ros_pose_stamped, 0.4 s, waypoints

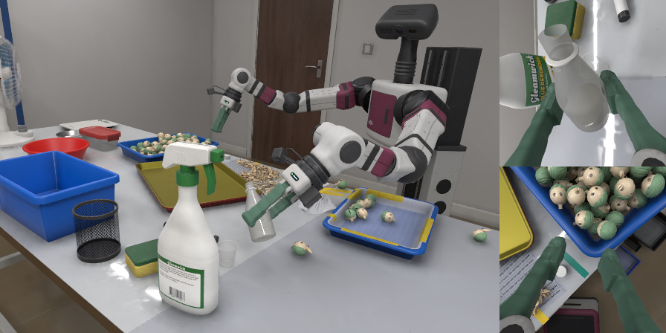R 661 -187 106, 41 9 -91, -28 -94 -22, 40. L 608 569 97, 74 8 -66, -41 -72 -55, 40. Camera 704 1179 402, -12 -94 -31, -99 11 5
right_pose: {position: {x: 0.6609, y: -0.1867, z: 0.1064}, orientation: {x: -0.963, y: 0.161, z: -0.198, w: 0.081}}
right_gripper: {position: 0.0397}
left_pose: {position: {x: 0.6077, y: 0.5691, z: 0.0973}, orientation: {x: -0.853, y: 0.323, z: -0.366, w: 0.186}}
left_gripper: {position: 0.0401}

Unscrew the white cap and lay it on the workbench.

right_pose: {position: {x: 0.6615, y: -0.1870, z: 0.1061}, orientation: {x: -0.963, y: 0.161, z: -0.198, w: 0.081}}
left_pose: {position: {x: 0.6240, y: 0.6313, z: 0.0752}, orientation: {x: -0.849, y: 0.266, z: -0.319, w: 0.326}}
left_gripper: {position: 0.0309}
